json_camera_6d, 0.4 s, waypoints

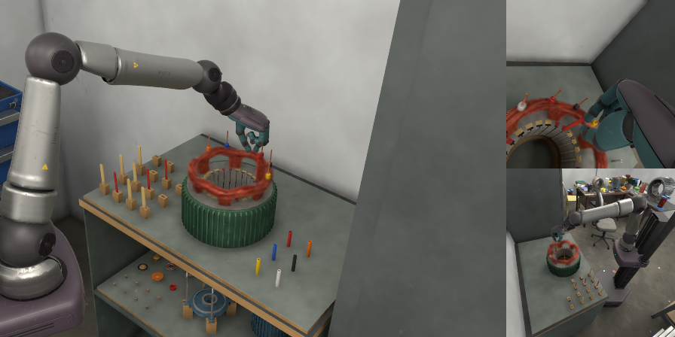R -2 -54 1394, -1 83 56, 99 -5 9, 0, tips 15 37 124, 16 57 125, 6 43 74, -10 40 66, -21 39 59. Base. Camera 951, 7 -84 -54
{"arm": {"position": [-0.002, -0.054, 1.394], "rotation": [-0.105, -0.562, 0.820, 0.994, -0.051, 0.093], "gripper": 0.000, "thumb": [0.015, 0.037, 0.124], "index": [0.016, 0.057, 0.125], "middle": [0.006, 0.043, 0.074], "ring": [-0.010, 0.040, 0.066], "little": [-0.021, 0.039, 0.059]}, "base": [0.000, 0.000, 0.000]}

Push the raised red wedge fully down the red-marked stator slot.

{"arm": {"position": [-0.016, -0.024, 1.416], "rotation": [-0.330, -0.499, 0.801, 0.942, -0.122, 0.313], "gripper": 0.000, "thumb": [0.015, 0.036, 0.124], "index": [0.016, 0.056, 0.125], "middle": [0.006, 0.044, 0.074], "ring": [-0.010, 0.040, 0.065], "little": [-0.021, 0.039, 0.060]}, "base": [0.000, 0.000, 0.000]}
